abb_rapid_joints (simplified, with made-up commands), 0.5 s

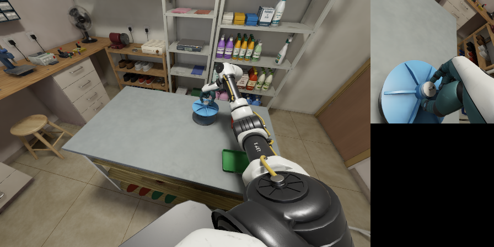R joints 46 44 63 60 -88 -46, 545 -517 967, 0 0 -100, 85 53 -1, 22, tips 15 21 125, 15 72 125, 6 43 74, -10 40 66, -21 39 59. Torso joints 358. Base. Head -33 45. Camera 74 -50 1460, 57 -38 -73, -54 -84 1
MoveAbsJ [45.8,44.0,63.3,60.5,-88.1,-46.4], v10, fine, tool0;
g_MoveTo 21.8;
Set_thumb [14.8,21.1,124.7];
Set_index [14.8,72.4,125.5];
Set_middle [6.2,43.3,74.1];
Set_ring [-9.7,40.0,65.9];
Set_little [-21.1,39.1,59.4];
Set_torso [357.8];
Set_base [0.0,0.0,0.0];
Set_head [-33.0,44.9];

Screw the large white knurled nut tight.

MoveAbsJ [50.8,42.8,56.2,60.9,-92.0,-56.5], v60, fine, tool0;
g_MoveTo 21.6;
Set_thumb [14.7,21.1,124.7];
Set_index [14.7,72.0,125.4];
Set_middle [6.2,43.2,74.1];
Set_ring [-9.7,40.4,65.4];
Set_little [-20.8,38.9,59.5];
